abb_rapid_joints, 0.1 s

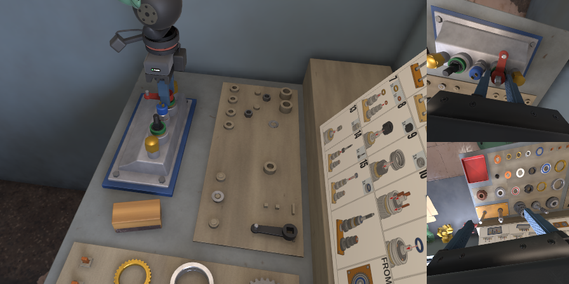R joints 109 43 -88 118 -71 96 -104, 633 -105 400, 0 0 -100, 0 100 0, 110. L joints -17 115 -13 109 106 -53 10, 584 670 108, 0 -1 -100, 7 100 -1, 32. Torso joints 666. Base. Camera 710 112 601, -2 65 -76, 100 6 2
T_ROB_R: MoveAbsJ [108.5,42.5,-88.0,117.5,-71.4,96.3,-103.7], vmax, fine, tool0;
T_ROB_R: g_MoveTo 110.0;
T_ROB_L: MoveAbsJ [-17.4,114.9,-13.1,108.9,106.0,-53.2,10.3], vmax, fine, tool0;
T_ROB_L: g_MoveTo 32.2;
Set_torso [666.0];
Set_base [0.0,0.0,0.0];

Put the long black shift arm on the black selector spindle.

T_ROB_L: MoveAbsJ [-14.3,115.7,-14.0,109.4,107.4,-55.0,9.8], vmax, fine, tool0;
Set_base [-0.1,0.0,0.0];
